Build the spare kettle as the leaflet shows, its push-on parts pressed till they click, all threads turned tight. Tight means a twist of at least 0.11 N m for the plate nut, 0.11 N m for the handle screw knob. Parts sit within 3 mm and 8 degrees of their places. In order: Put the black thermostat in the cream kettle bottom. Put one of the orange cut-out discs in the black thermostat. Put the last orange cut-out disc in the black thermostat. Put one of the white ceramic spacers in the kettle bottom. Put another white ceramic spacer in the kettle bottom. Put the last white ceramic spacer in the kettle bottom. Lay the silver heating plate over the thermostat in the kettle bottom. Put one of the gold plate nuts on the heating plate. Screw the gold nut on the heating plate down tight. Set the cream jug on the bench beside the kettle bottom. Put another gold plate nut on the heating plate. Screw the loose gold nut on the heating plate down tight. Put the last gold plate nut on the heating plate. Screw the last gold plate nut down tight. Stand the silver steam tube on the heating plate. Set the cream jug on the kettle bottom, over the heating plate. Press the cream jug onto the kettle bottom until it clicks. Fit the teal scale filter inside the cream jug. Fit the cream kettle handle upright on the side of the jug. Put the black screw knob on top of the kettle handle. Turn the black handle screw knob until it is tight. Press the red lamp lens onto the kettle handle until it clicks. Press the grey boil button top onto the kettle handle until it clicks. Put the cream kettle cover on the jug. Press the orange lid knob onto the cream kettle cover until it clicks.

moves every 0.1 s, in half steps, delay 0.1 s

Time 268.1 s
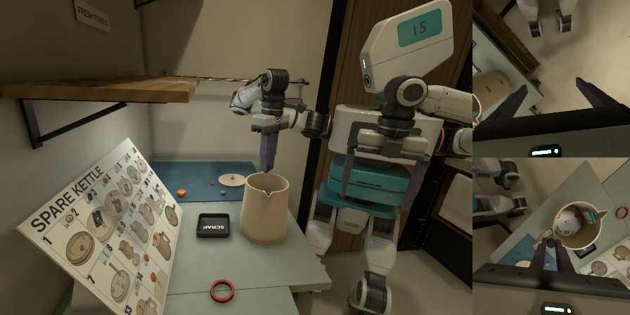C521 R529572421500600500426500433023e509529489 L591573380500600500591500460128e664522374

hold
hold
hold
R500500500500496500500
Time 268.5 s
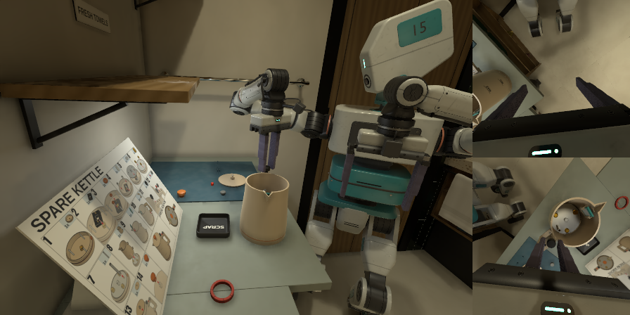C521 R529572421500600500422500437033e509529489 L591573380500600500591500460128e664522374

R500500500500460500500
R500500500500412500500e500500500
R500502500500388500500
R500500500500382500500
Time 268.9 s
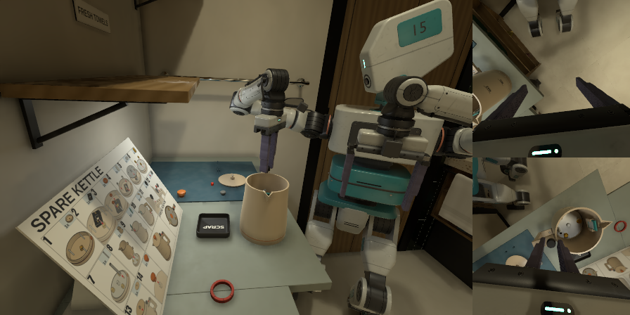C521 R529572421500600500455500410033e508529489 L591573380500600500591500460128e664522374

R500500500500380500500
R500500500500380500500e500502498
R500500500500382500500
R500500500500382500500
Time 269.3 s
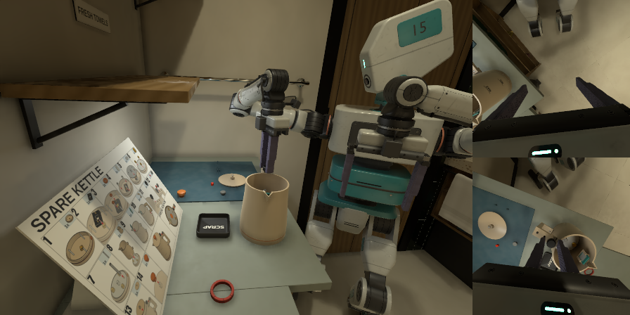C521 R529572421500600500542500409033e508531489 L591573380500600500591500460128e664522374

R500500500502380500500
R500500500500380500500e500502496
R500500500500382500500
R500500500500382500500
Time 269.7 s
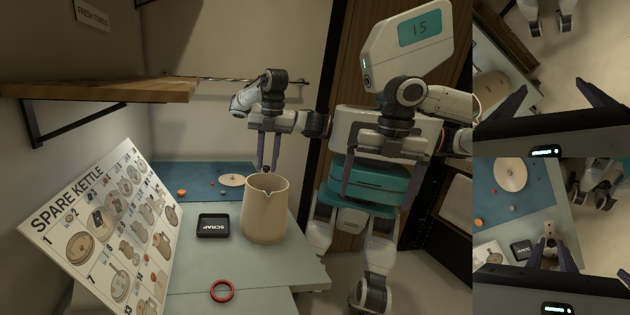C521 R529572421501600500597499476033e508532488 L591573380500600500591500460128e664522374

R500500500500380500500
R500500500500380500500e500500500
R500500500500382502500
R500500500498382502500
